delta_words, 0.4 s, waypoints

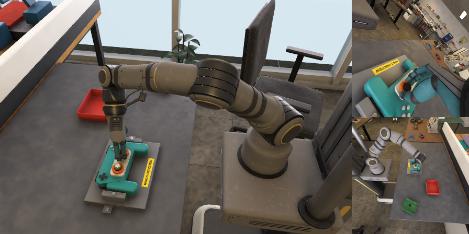R -148 617 490, -1 100 1, 5 1 -100, 25, tips 15 22 104, 20 60 105, 5 61 105. Base. Camera 1560, 1 70 72, 100 -1 0

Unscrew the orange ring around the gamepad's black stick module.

R left 1 down 2 near 1 tipnear 1 ccw 23 tipright 1 open 2t500499500i500501500m500501500 B500500500
